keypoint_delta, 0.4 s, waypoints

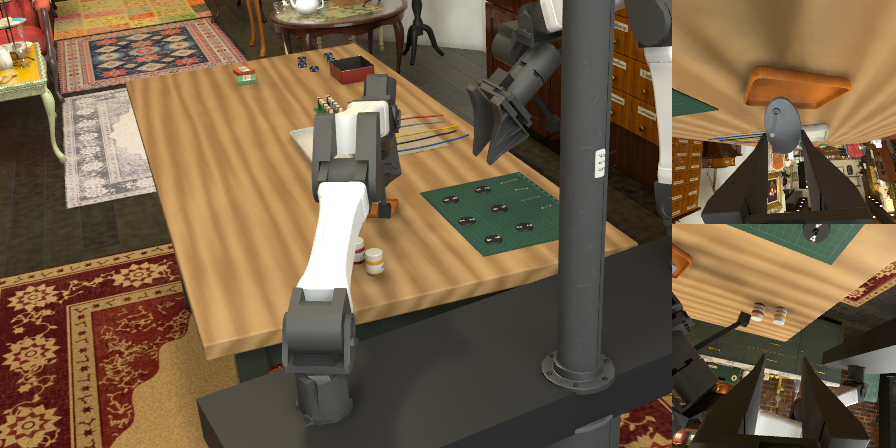R 200 561 1398, -71 63 -31, 47 11 -87, 36. L 15 666 1558, -8 63 77, -99 1 -11, 33. Camera 1526, -4 43 90, 100 9 0

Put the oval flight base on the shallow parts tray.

R500500500502501496498500504 L499516499501501499492502499
